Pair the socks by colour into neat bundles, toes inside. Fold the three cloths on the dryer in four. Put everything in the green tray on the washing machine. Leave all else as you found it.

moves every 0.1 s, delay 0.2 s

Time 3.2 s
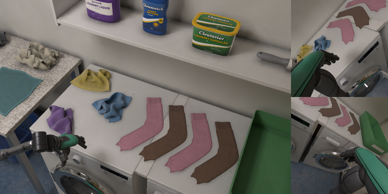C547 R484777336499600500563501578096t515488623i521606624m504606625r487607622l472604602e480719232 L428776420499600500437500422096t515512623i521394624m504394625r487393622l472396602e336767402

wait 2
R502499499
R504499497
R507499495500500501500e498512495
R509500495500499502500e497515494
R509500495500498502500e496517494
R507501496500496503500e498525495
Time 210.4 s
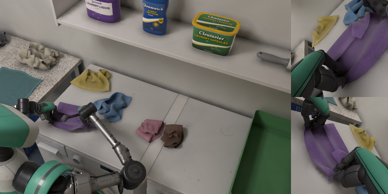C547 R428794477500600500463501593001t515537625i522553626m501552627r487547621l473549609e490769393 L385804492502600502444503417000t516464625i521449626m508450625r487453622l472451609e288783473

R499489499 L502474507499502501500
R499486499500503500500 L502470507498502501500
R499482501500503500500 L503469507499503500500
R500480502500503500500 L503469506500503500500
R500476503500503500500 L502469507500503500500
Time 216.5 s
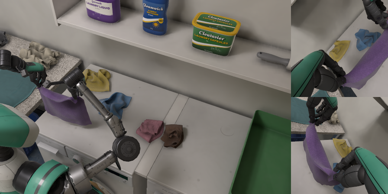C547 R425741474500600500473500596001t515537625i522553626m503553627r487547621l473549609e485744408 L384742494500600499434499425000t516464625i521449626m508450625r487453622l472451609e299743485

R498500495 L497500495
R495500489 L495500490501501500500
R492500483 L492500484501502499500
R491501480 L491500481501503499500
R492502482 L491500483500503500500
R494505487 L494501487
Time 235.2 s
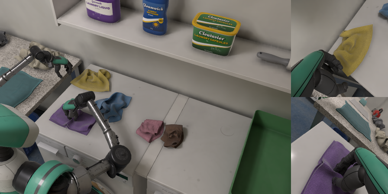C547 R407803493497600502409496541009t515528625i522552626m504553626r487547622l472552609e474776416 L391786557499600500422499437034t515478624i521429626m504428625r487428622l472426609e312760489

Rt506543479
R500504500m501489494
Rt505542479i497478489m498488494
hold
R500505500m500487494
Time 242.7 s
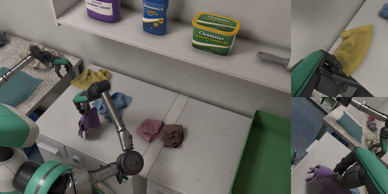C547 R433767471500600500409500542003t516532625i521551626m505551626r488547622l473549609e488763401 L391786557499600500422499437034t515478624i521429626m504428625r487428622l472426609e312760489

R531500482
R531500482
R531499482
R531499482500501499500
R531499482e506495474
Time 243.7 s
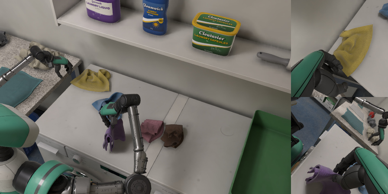C547 R466768453500600500409500542003t516532625i521551626m505551626r488547622l473549609e496762374 L391786557499600500422499437034t515478624i521429626m504428625r487428622l472426609e312760489

R532499483
R531500483500501500500
R531501484
R532501484
R533502483
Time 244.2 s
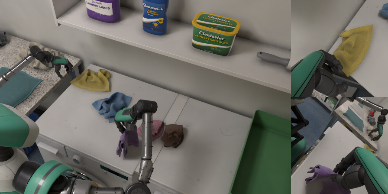C547 R481768445500600500410500543003t516532625i521551626m505551626r488547622l473549609e496760367 L391786557499600500422499437034t515478624i521429626m504428625r487428622l472426609e312760489

R532503483499501500500
R532505484e499494488
R531506484500501499500e500494491
R530508485 Le498497500
R528511485
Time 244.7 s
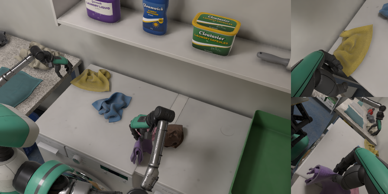C547 R497769437499600500410499544003t515532625i521551626m505551626r488547622l473549609e496758361 L391786557499600500422499437034t515478624i521429626m504428625r487428622l472426609e312760489

R527515486
R526520487
R525523487
R525523487
R524523488
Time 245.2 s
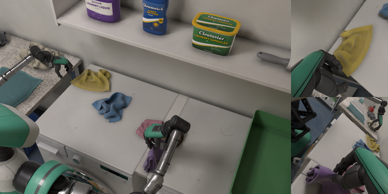C547 R511776430500600500410500544003t515532625i521551626m505551626r488547622l473549609e496758357 L391786557499600500422499437034t515478624i521429626m504428625r487428622l472426609e312759489

R523524488
R523523488
R524523488
R524522488
R524522487
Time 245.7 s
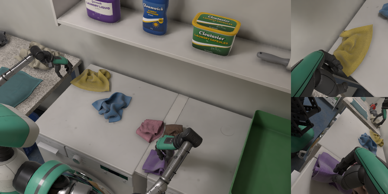C547 R524788424500600500410500544003t515532625i521551626m505551626r488547622l473549609e495759356 L391786557499600500422499437034t515478624i521429626m504428625r487428622l472426609e312759489

R522519488
R520516490
R516512492
R511508495
R505504497
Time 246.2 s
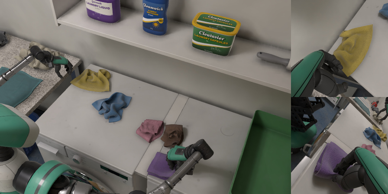C547 R536798418500600500410500544003t515532625i521551626m505551626r488547622l473549609e496762361 L391786557499600500422499437034t515478624i521429626m504428625r487428622l472426609e312759489

hold
hold
hold
R502500500i497477489
R502500499t503534485i498485493m499493496r499505500l498505501
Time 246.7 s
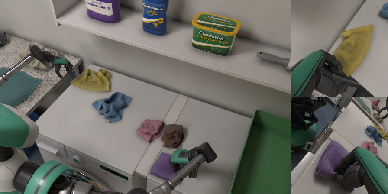C547 R538800417500600500410500544003t515532625i521551626m505551626r488547622l473549609e496762362 L391786557499600500422499437034t515478624i521429626m504428625r487428622l472426609e312759489

R502500499t501511495i499504499m499508499r499513501l498515502
R502500498t500493499i499518501m499521501r499522501l499522501
R502500499t499488499i499519500m501518499r500516500
R502500499t499485500i499518498m501516499r501508499l501508499
R502500499t500493501i499513498m501510499r501506499l501505499
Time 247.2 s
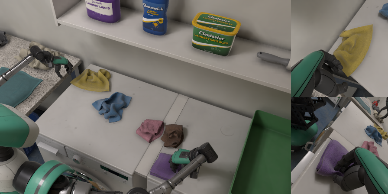C547 R539800416500600500410500544023t515528624i521565626m504568626r486566623l471569611e496762363 L391786557499600500422499437034t515478624i521429626m504428625r487428622l472426609e312759489

R502500499i499509498
Rt500501500m500503500
R502499499t500501500i500498501m499500500
Ri501495502
R502500499i501494501m500498500
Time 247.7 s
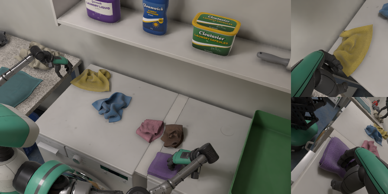C547 R540800416500600500410500544041t515521624i520578624m505577625r487572622l472574610e496762364 L391786557499600500422499437034t515478624i521429626m504428625r487428622l472426609e312759489

Rm500496501
Ri500497500
hold
Rm500498500
hold
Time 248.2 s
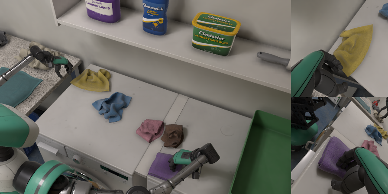C547 R541800416500600500410500544036t515521625i521572625m504573626r487572622l472574610e496762365 L391786557499600500422499437034t515478624i521429626m504428625r487428622l472426609e312759489

R500499500
R501496499
R501492499
R501487499500501500500e501492500
R501482499500503500500i500501500e501490498
R500479500500505500500e501489496
R497478502500506501500
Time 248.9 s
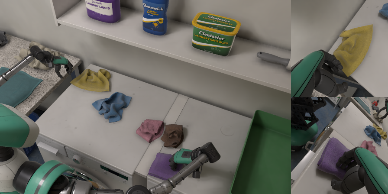C547 R541798415500600500411500545035t515521625i521571625m504572625r487572622l472574610e496761365 L391786557499600500422499437034t515478624i521429626m504428625r487428622l472426609e312759489

R493477505500509500500
R488478508500511500500
R484482510500513500500
R482485512500513500500
R484489511500511500500
